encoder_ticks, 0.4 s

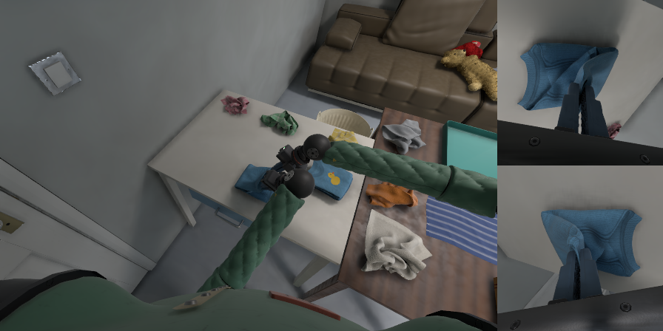R joints 52 46 -81 111 -108 47 82, 643 -50 850, 7 59 -80, -37 -73 -57, 3. L joints 1 -5 -38 114 -44 -108 -2, 564 -16 851, 40 45 -80, 26 78 57, 5. Torso joints 811. Base. Head 6 53. Camera 133 2 1562, 59 6 -80, 10 -100 0
2636,2567,1121,3310,818,2585,2986,3,2055,1986,1615,3340,1553,815,2023,5,811,0,0,2048,2112,2654

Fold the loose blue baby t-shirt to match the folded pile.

2604,2587,1119,3298,832,2515,2935,0,2052,1986,1590,3294,1516,827,2054,7,812,0,0,2048,2112,2654
